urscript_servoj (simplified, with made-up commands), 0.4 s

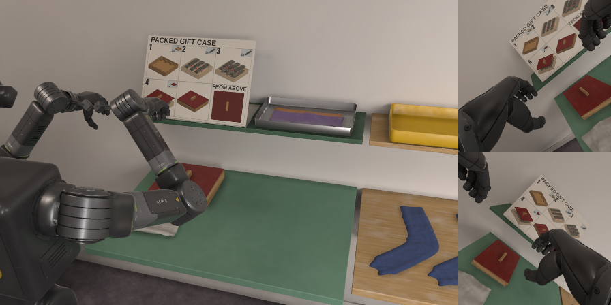R joints 57 16 -35 109 15 -96 34, 561 -96 1176, 37 0 -93, 92 10 37, 49, tips 15 15 124, 21 79 125, 4 79 125, -13 79 122, -28 81 109. L joints 57 16 -34 109 16 -96 33, 562 97 1177, 37 0 -93, -92 11 -37, 49, tips 15 -15 124, 21 -79 126, 4 -79 125, -13 -79 121, -28 -81 109. Torso joints 377. Base. Camera -558 -719 1788, 82 27 -50, 29 -96 -5
right: servoj([0.9994, 0.2794, -0.6035, 1.9065, 0.2569, -1.6811, 0.5871])
right: rq_move(126)
right: set_thumb([0.015, 0.015, 0.124])
right: set_index([0.021, 0.079, 0.125])
right: set_middle([0.004, 0.079, 0.125])
right: set_ring([-0.013, 0.079, 0.122])
right: set_little([-0.028, 0.081, 0.109])
left: servoj([1.0031, 0.2852, -0.5991, 1.9008, 0.2775, -1.6692, 0.5765])
left: rq_move(125)
left: set_thumb([0.015, -0.015, 0.124])
left: set_index([0.021, -0.079, 0.126])
left: set_middle([0.004, -0.079, 0.125])
left: set_ring([-0.013, -0.079, 0.121])
left: set_little([-0.028, -0.081, 0.109])
set_torso([0.377])
set_base([0.000, 0.000, 0.0000])

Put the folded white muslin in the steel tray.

right: servoj([0.9740, 0.2539, -0.5718, 1.9225, 0.2208, -1.6888, 0.5532])
left: servoj([0.9812, 0.2609, -0.5720, 1.9157, 0.2439, -1.6766, 0.5470])
left: set_thumb([0.015, -0.015, 0.125])
set_torso([0.335])
set_base([0.000, 0.000, -0.0001])
